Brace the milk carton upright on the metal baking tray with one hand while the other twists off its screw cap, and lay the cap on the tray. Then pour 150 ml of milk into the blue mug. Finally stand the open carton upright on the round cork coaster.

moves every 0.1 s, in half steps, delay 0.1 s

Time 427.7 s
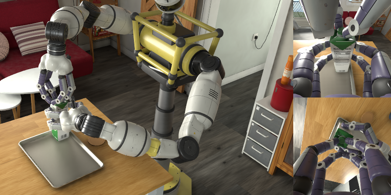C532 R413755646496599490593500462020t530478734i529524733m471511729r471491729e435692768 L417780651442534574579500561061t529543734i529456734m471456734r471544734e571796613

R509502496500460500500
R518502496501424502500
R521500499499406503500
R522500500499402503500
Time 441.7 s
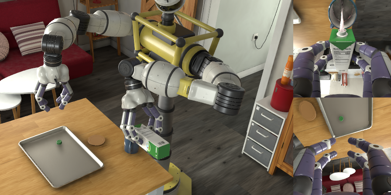C532 R407772661495600505409498460044t530465735i529535734m471534735r471466734e422706773 L523781616527588461582500557061t530542734i529456734m471456734r471543734e606709597

hold
hold
hold
hold
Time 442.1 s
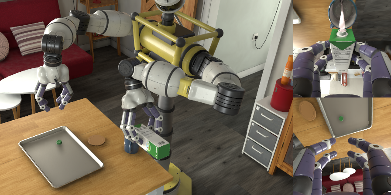C532 R407772661495600505409498460044t530465735i529535734m471534735r471466734e422706773 L523781616527588461582500557061t530542734i529456734m471456734r471543734e606709597

L500498500501500502500
L503502496511500508500e538494500
L506508493519500513500e569488501
L507510492524500517500e581490503
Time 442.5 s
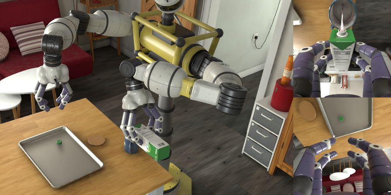C532 R406773661495600505409498460044t530465735i529535734m471534735r471466734e422706773 L523782615524591465582500557061t530542734i529456734m471456734r471543734e609709596

L504510494524500517500e579502502
L502508495525500519500e580516502
L505508496524500517500e572526501
L505504496514500511500e545520501
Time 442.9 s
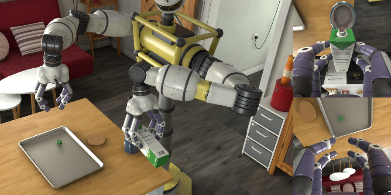C532 R406773661495600504409497460044t530465735i529535734m471534735r471466734e422706773 L523785615512598483582500557061t530542734i529456734m471456734r471543734e625709597

hold
L496496502
hold
L501496502
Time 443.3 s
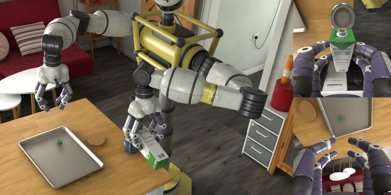C532 R406772661495600505409498460044t530465735i529535734m471534735r471466734e422707773 L524786615508599488582500557061t529542734i529456734m471456734r471543734e631712597

hold
L501498502
L501498502
hold
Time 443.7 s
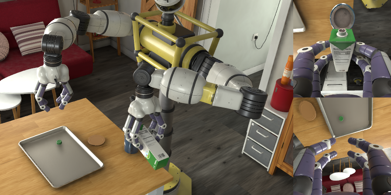C532 R407772661495600505409498460044t530465735i529535734m471534735r471466734e422707773 L524786615508599487582500557061t530542734i529456734m471456734r471543734e631712597

hold
hold
hold
hold
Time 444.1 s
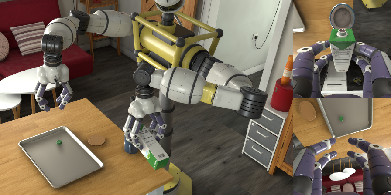C532 R407772661495600505409498460044t530465735i529535734m471534735r471466734e422707773 L524786615508599487582500557061t530542734i529456734m471456734r471543734e631712597

hold
hold
hold
hold
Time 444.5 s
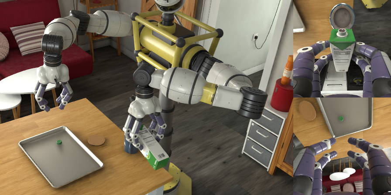C532 R407772661495600505409498460044t530465735i529535734m471534735r471466734e422707773 L524786615508599488582500557061t530542734i529456734m471456734r471543734e631712597

hold
hold
hold
hold
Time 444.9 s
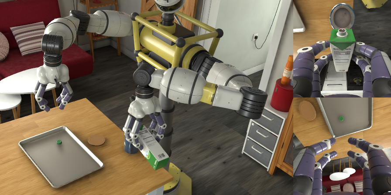C532 R407772661495600505409498460044t530465735i529535734m471534735r471466734e422707773 L524786615508599487582500557061t530542734i529456734m471456734r471543734e631712597

hold
hold
hold
hold
